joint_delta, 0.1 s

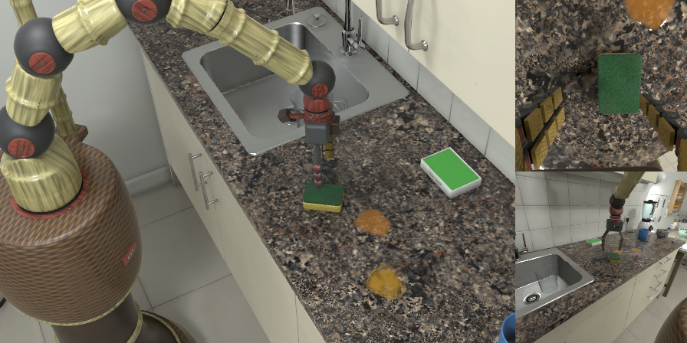R joints -27 27 31 76 0 44 18, 610 297 1000, 2 1 -100, 16 -99 -1, 94. Torso joints 327. Camera 972 -871 2252, -29 64 -71, 94 34 -8

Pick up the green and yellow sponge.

R522507495493497515491500
